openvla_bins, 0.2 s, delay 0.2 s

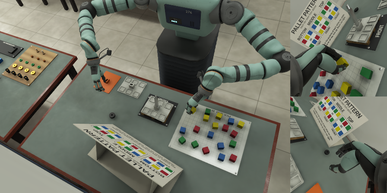R -211 -58 1105, 25 55 80, -11 83 -54, 38, tips 13 14 104, 18 65 105, 3 64 105. L 229 59 1053, 11 55 83, 78 -56 27, 19, tips 14 -25 104, 17 -56 105, 4 -56 105. Base. Camera 1008, -11 -55 -83

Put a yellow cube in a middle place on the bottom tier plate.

128 128 128 128 128 128 121 128 128 128 128 128 128 128 128 128 109 129 130 131 143 152 16 128 128 128 128 127 128 128 128 128 128 128 128
